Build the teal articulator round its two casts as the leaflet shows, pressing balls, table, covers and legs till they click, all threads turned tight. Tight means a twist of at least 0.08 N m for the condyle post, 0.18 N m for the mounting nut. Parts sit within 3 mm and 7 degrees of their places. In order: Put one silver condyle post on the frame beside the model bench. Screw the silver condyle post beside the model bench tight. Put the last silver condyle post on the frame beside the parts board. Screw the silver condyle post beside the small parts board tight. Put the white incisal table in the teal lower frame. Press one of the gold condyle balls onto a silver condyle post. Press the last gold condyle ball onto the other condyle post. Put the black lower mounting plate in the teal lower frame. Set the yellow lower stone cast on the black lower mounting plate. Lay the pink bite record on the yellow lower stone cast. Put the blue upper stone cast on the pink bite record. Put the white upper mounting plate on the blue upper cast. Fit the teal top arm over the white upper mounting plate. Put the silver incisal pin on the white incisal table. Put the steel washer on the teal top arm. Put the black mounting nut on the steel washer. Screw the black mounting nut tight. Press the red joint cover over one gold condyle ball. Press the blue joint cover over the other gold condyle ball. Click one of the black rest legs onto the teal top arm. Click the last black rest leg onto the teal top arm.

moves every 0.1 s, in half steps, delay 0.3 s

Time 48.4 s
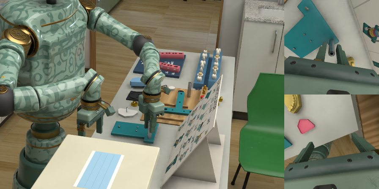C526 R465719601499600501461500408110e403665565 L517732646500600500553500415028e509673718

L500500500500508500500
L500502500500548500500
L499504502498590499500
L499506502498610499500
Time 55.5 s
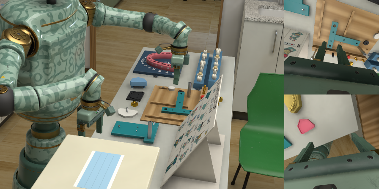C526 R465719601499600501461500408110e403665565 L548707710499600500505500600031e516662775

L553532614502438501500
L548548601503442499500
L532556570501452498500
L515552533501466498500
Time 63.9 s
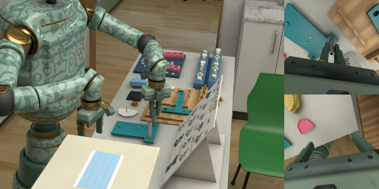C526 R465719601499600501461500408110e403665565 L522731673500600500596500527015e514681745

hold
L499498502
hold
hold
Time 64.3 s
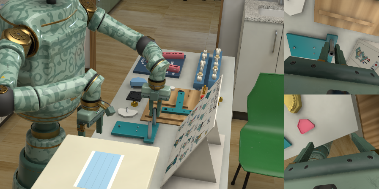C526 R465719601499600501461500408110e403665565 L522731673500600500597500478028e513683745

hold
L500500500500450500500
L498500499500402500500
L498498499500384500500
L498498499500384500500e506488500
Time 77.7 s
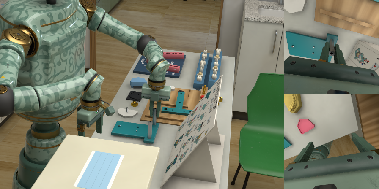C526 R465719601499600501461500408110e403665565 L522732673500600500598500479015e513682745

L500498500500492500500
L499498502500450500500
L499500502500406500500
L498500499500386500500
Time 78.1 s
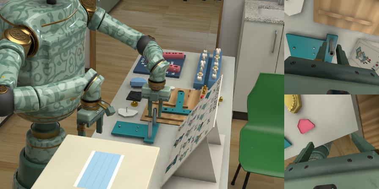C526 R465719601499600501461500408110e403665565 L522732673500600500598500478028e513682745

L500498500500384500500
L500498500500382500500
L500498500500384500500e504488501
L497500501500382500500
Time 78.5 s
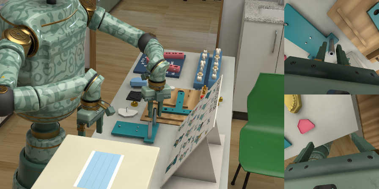C526 R465719601499600501461500408110e403665565 L523732673500600500584500555028e515678745

L497500501500382500500
L500498500500382500500
L500498500500382500500
L500498500500382500500
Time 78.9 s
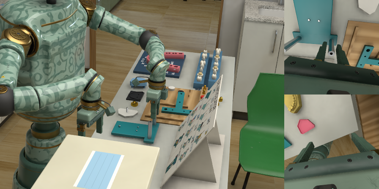C526 R465719601499600501461500408110e403665565 L522732673500600500511500599028e516675746

L499500502500382500500
L499500502500384500500
L500498500500382500500
L500498500500382500500
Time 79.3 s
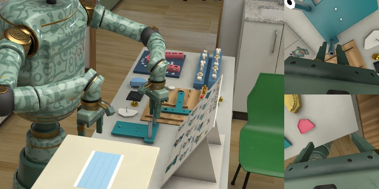C526 R465719601499600501461500408110e403665565 L523732673500600500438500578028e517672745

L498498499500382500500
L497500501499382502500
L499498502499382502500
L500498500500382500500
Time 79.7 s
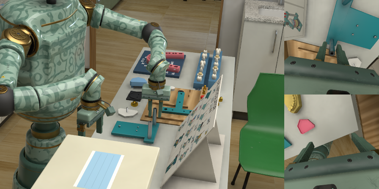C526 R465719601499600501461500408110e403665565 L523732673500600500400500502028e518667745

L500498500500384500500
L500500500500384500500
L499500502500384500500
L497498501500384500500
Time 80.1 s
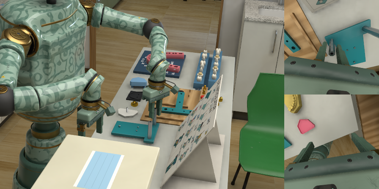C526 R465719601499600501461500408110e403665565 L523732673500600500445500417028e519662744

L498498499500388500500
L498498499500412500500
L500500500500442500500
L499500502500470500500
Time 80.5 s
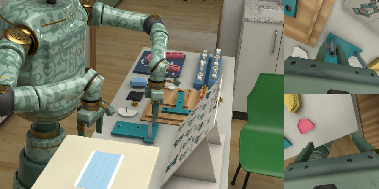C526 R465719601499600501461500408110e403665565 L523732673500600500528500404028e520657743

hold
hold
hold
L498498499500500500472
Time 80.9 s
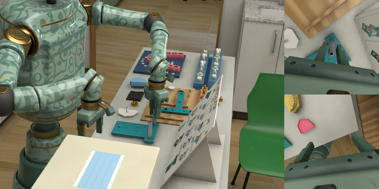C526 R465719601499600501461500408110e403665565 L523732673500600501553501415028e520655742

hold
L500500500
hold
L500502500498526499500
L500504500498570499500
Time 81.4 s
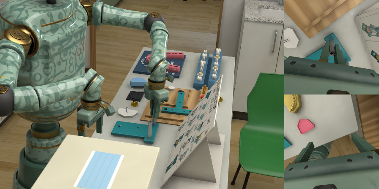C526 R465719601499600501461500408110e403665565 L522732673500600501553501415015e520655742

L500506500500600500500
L500506500500612500500
L500506500500614500500
L500506500500614500500e496534505
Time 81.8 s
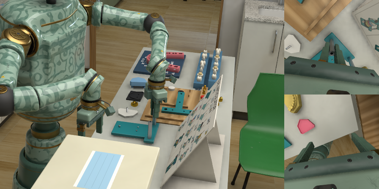C526 R465719601499600501461500408110e403665565 L522732673500600500531500405015e520657743

L500506500500614500500
L500506500500612500500
L500506500500612500500
L500506500500614500500
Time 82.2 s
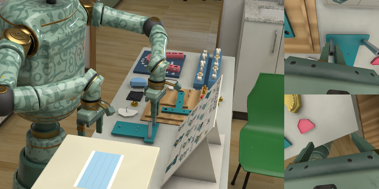C526 R465719601499600501461500408110e403665565 L522732673500600500450500413015e519662744

L500506500500616500500
L500506500500614500500
L500506500500612500500
L500506500500614500500
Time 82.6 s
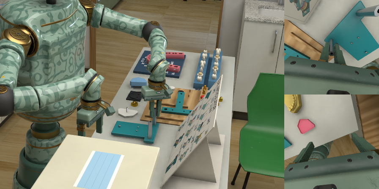C526 R465719601499600501461500408110e403665565 L522732673500600500400500490015e518667745

L500506500500614500500
L500506500500614500500
L500506500500614500500
L500506500500614500500
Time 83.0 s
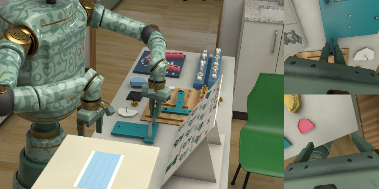C526 R465719601499600501461500408110e403665565 L522732673500600500420500560015e518670745

L500506500500614500500
L500506500500612500500
L500506500500612500500
L500506500500612500500
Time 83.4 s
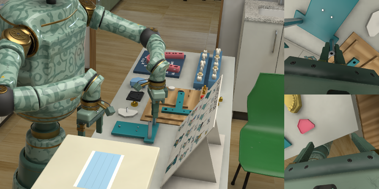C526 R465719601499600501461500408110e403665565 L522732673500600500492500600015e516674745

L500506500500612500500
L500506500500614500500
L500506500500612500500
L500506500500614500500
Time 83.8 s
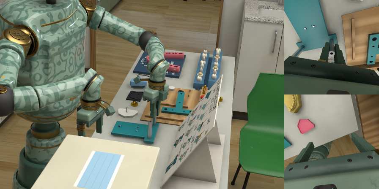C526 R465719601499600501461500408110e403665565 L522732673500600500569500572015e515677745

L500506500500588500500
L500502500500544500500
L500502500500512500513
hold
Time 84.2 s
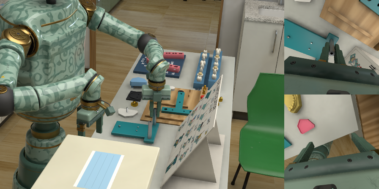C526 R465719601499600501461500408110e403665565 L522732673500600500599500488015e514681745

hold
hold
L499498502500474500500
L499498502500426500500
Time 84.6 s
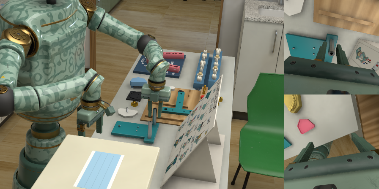C526 R465719601499600501461500408110e403665565 L522732673500600500597500477028e514681745

L500498500500394500500e504490501
L498498499498384499500
L498500499500382500500
L500500500500382500500
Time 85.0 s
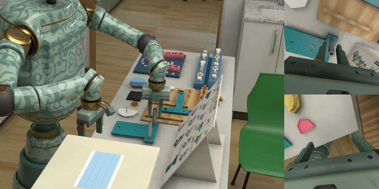C526 R465719601499600501461500408110e403665565 L523732673500600500599500513028e514680745

L500498500500382500500
L499498502500382500500
L499498502500382500500
L497500501500384500500
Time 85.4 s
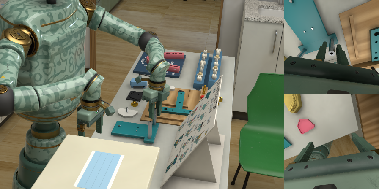C526 R465719601499600501461500408110e403665565 L523732673500600500562500579028e515677745

L500500500500384500500
L500498500500382500500
L500498500500382500500
L499498502500382500500
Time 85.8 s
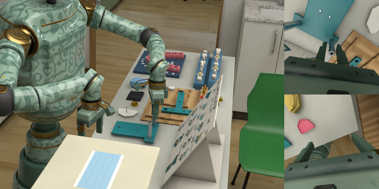C526 R465719601499600501461500408110e403665565 L522732673500600500478500598028e517673746

L499500502500382500500
L500498500499382502500
L498500499499382502500
L498498499500382500500
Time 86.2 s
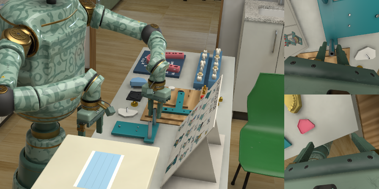C526 R465719601499600501461500408110e403665565 L523732673500600500410500544028e518669745

L499498502500384500500
L500498500500384500500
L500500500500382500500
L497500501500382500500
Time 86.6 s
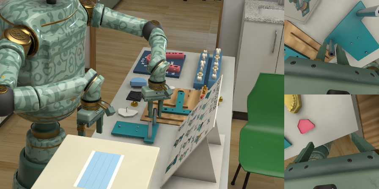C526 R465719601499600501461500408110e403665565 L522732673500600500409500458028e519664745

L497498501500384500500
L500498500499384502500
L500498500500400500500
L498500499500426500500
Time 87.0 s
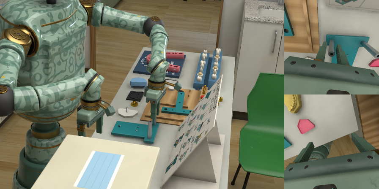C526 R465719601499600501461500408110e403665565 L522732673500600500486500401028e520658743

L498500499500456500500
L499498502
L499498502500496500500
hold
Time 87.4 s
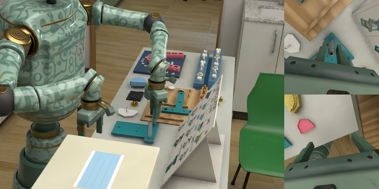C526 R465719601499600501461500408110e403665565 L523732673500600500550500413028e520655742

hold
L500500500498502499472
hold
L499498502500500500500
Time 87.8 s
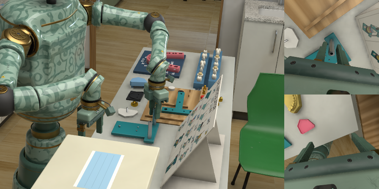C526 R465719601499600501461500408110e403665565 L522732673500600500553501416028e520655742

hold
L499500502500524500500
L499502502500568500500
L500504500500600500500
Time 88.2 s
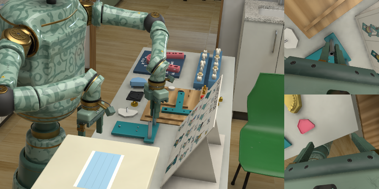C526 R465719601499600501461500408110e403665565 L523732673500600500553500415015e520655743

L500504500500608500500
L499504502500608500500
L499504502500610500500
L499504502500612500500
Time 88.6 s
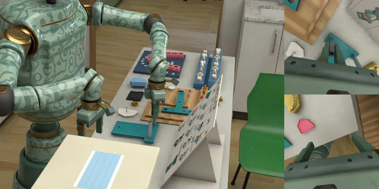C526 R465719601499600501461500408110e403665565 L523732673500600500512500401015e520658743

L500504500500610500500
L500504500500608500500
L499504502498608499500
L499504502500610500500
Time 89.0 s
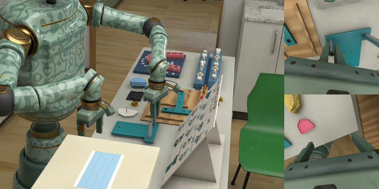C526 R465719601499600501461500408110e403665565 L522732673499600500435500424015e519662744

L500506500500610500500
L500506500498610499500
L500506500500608500500
L499506502500608500500
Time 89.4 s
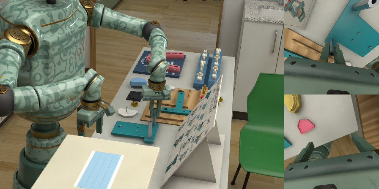C526 R465719601499600501461500408110e403665565 L522732673500600500400500506015e518667745

L499506502498610499500
L499506502500610500500e492528504
L499506502500608500500
L499506502500610500500
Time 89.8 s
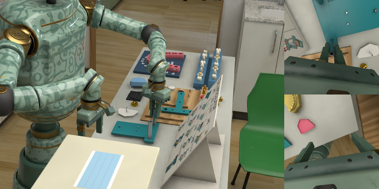C526 R465719601499600501461500408110e403665565 L522732673500600500429500570015e518670745

L499506502500610500500
L499506502500608500500
L499506502500610500500
L499506502500586500500
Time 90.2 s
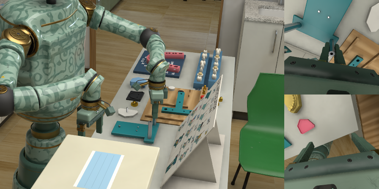C526 R465719601499600501461500408110e403665565 L522732673500600500513500599015e516675746

L499506502500540500500
hold
L499506502500502500500
hold
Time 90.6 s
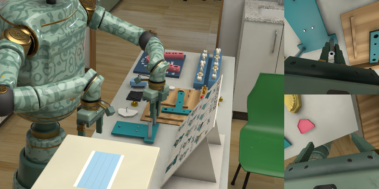C526 R465719601499600501461500408110e403665565 L522732673500600500570500571015e515677746

hold
L499506502500514500500
L499506502500526500500
L499506502500530500500
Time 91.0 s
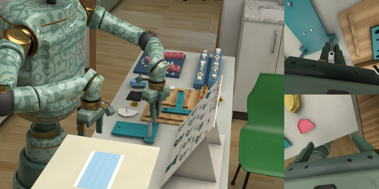C526 R465719601499600501461500408110e403665565 L522732673500600500574500567015e515677746

L499506502500532500500
L499506502500532500500
L499506502500534500500
L499506502500534500500
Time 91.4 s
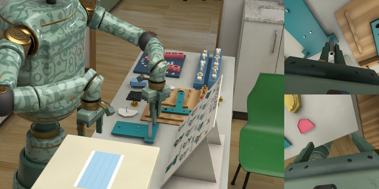C526 R465719601499600501461500408110e403665565 L522732673500600500583500555015e515678746

L499506502500532500500
L499506502500524500500
L499506502500516500500
L499506502502512501500
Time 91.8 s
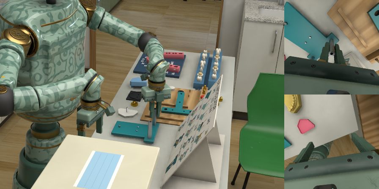C526 R465719601499600501461500408110e403665565 L522732673500600500594500534015e515679746

L499506502502510501500
L499506502500512500500
L499504502500514500500
L499504502500520500500
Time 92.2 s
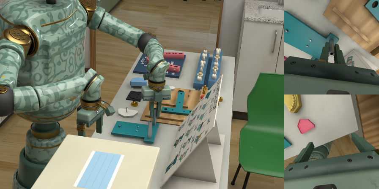C526 R465719601499600501461500408110e403665565 L522732673500600500598500520015e514679745

L500504500500528500500
L499504502500530500500
L499504502500532500500
L499504502502534501500
